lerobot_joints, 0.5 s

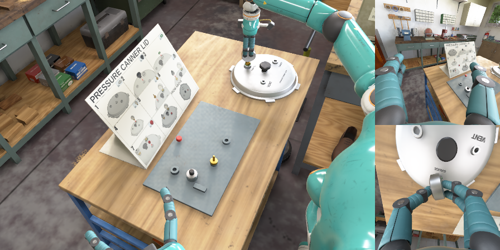R joints 81 83 -50 60 -91 98 70, 528 -557 962, -1 0 -100, -28 96 0, 17, tips 0 -16 145, 12 16 146, -12 20 146. L joints 25 55 41 142 73 -63 106, 451 287 1182, 88 -47 -7, -47 -88 2, 126, tips 0 75 145, 12 -74 147, -12 -74 147. Torso joints 433. Base. Camera 211 446 1709, 35 -56 -75, -88 -47 -7
{"right_j1.pos": 81.1, "right_j2.pos": 82.7, "right_j3.pos": -50.2, "right_j4.pos": 59.7, "right_j5.pos": -90.9, "right_j6.pos": 98.4, "right_j7.pos": 70.5, "right_grip.pos": 13, "right_thumb_x.pos": 0.0, "right_thumb_y.pos": -16.4, "right_thumb_z.pos": 145.1, "right_index_x.pos": 11.5, "right_index_y.pos": 15.5, "right_index_z.pos": 145.6, "right_middle_x.pos": -11.5, "right_middle_y.pos": 19.6, "right_middle_z.pos": 146.3, "left_j1.pos": 25.1, "left_j2.pos": 54.6, "left_j3.pos": 40.7, "left_j4.pos": 141.5, "left_j5.pos": 73.3, "left_j6.pos": -62.8, "left_j7.pos": 105.7, "left_grip.pos": 100, "left_thumb_x.pos": 0.0, "left_thumb_y.pos": 75.1, "left_thumb_z.pos": 145.4, "left_index_x.pos": 11.5, "left_index_y.pos": -74.1, "left_index_z.pos": 146.5, "left_middle_x.pos": -11.5, "left_middle_y.pos": -74.1, "left_middle_z.pos": 146.5, "t1.pos": 433.3, "forward.pos": 0.0, "left.pos": 0.0, "turn_left.pos": 0.0}

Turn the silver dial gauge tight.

{"right_j1.pos": 82.3, "right_j2.pos": 83.4, "right_j3.pos": -52.5, "right_j4.pos": 60.5, "right_j5.pos": -89.6, "right_j6.pos": 97.4, "right_j7.pos": 135.9, "right_grip.pos": 2, "right_thumb_x.pos": 0.0, "right_thumb_y.pos": 4.7, "right_thumb_z.pos": 135.2, "right_index_x.pos": 11.5, "right_index_y.pos": 2.4, "right_index_z.pos": 140.1, "right_middle_x.pos": -11.5, "right_middle_y.pos": 3.1, "right_middle_z.pos": 140.6, "left_j1.pos": 25.1, "left_j2.pos": 54.6, "left_j3.pos": 40.8, "left_j4.pos": 141.4, "left_j5.pos": 73.4, "left_j6.pos": -62.8, "left_j7.pos": 105.6, "left_grip.pos": 100, "left_thumb_x.pos": 0.0, "left_thumb_y.pos": 75.2, "left_thumb_z.pos": 145.4, "left_index_x.pos": 11.5, "left_index_y.pos": -74.1, "left_index_z.pos": 146.5, "left_middle_x.pos": -11.5, "left_middle_y.pos": -74.1, "left_middle_z.pos": 146.5, "t1.pos": 433.0, "forward.pos": -0.1, "left.pos": 0.2, "turn_left.pos": 0.0}
